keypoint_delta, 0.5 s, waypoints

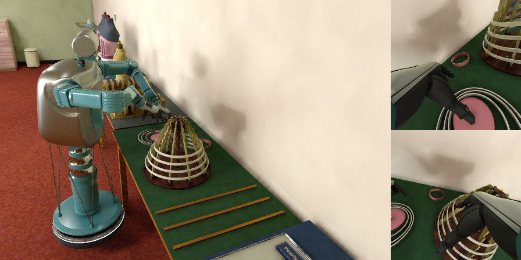R -213 698 1547, 0 95 32, 100 1 -5, 71, tips 15 -12 123, 15 104 124, 6 43 74. L -173 845 1806, 0 94 -35, -100 0 0, 72, tips 15 12 123, 15 -106 123, 6 -43 75. Base. Camera 950, 2 44 90, 100 -4 0

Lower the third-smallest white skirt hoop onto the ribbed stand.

R480648615495500500505498505t500500500i500502500m500501500 L450535603504499500495500500t500500500i500499500m500500500 B500500500
